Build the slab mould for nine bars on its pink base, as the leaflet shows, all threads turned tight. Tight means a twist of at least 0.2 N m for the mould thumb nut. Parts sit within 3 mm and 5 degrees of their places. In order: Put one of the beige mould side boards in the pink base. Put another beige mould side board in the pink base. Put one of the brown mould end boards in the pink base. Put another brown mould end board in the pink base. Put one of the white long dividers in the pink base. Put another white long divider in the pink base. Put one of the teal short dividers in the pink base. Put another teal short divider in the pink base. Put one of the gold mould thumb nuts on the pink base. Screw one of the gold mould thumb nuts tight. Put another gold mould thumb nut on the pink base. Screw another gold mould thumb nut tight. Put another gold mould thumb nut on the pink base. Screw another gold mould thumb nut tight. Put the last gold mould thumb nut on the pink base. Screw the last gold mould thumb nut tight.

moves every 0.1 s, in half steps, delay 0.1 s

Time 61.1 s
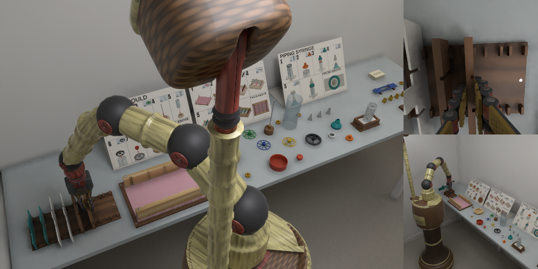C544 R387817474501600500590499543011e447667440

R502472501
R502448501
R502416500
R506396501500502500500
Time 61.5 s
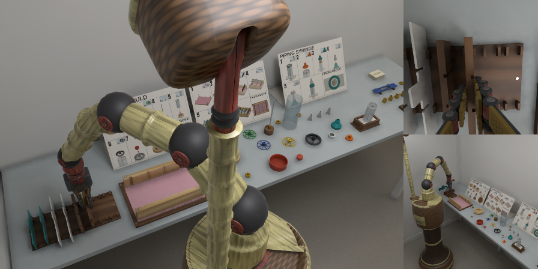C544 R387808474500600500590500543011e449660438

R522390507500512500500
R543402517500524498500
R564440526498542499500
R573474532498558499500
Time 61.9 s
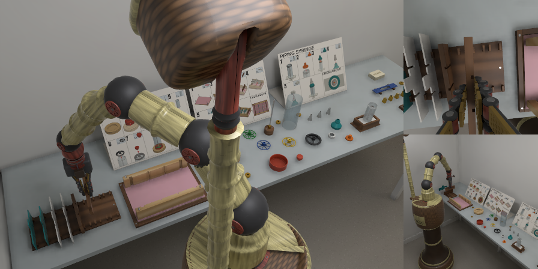C544 R392791476500600500594500533011e456649437

R579498531498566499500
R575498532500568500500
R574496528500570500500
R574496528500570500500
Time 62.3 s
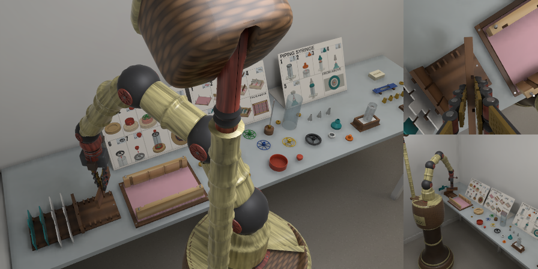C544 R407790482499600499599500488011e464643440

R574496528500568498500
R573496530500568498500
R573496530500568498500
R575498530500570500500
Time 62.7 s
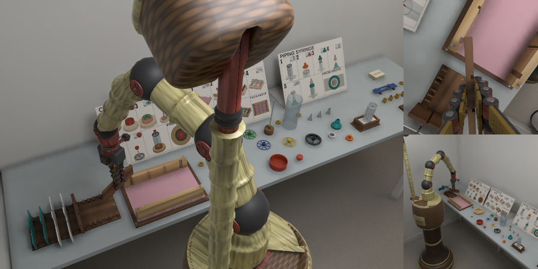C544 R421790487500600499582500443011e471640443

R574496528500570500500
R574496528500568498500
R572494528500568498500
R572498528500568498500
